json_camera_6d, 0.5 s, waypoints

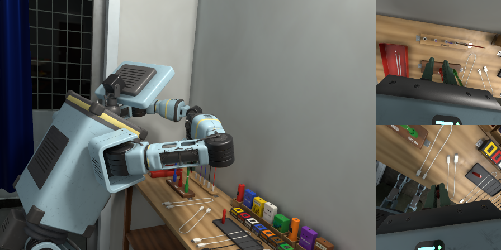R 17 187 1435, -9 97 21, 96 14 -26, 9. L 44 141 1726, 5 96 26, 37 22 -90, 22. Base. Camera 678, 9 -97 -21
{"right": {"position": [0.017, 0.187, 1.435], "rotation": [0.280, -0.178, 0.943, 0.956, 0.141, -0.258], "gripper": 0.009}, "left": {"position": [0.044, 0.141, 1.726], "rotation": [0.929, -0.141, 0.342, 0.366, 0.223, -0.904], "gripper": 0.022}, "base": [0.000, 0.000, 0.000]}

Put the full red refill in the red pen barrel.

{"right": {"position": [0.016, 0.187, 1.435], "rotation": [0.280, -0.179, 0.943, 0.956, 0.141, -0.257], "gripper": 0.000}, "left": {"position": [0.122, 0.186, 1.645], "rotation": [0.960, -0.271, 0.062, 0.127, 0.228, -0.965], "gripper": 0.022}, "base": [0.000, 0.000, 0.000]}
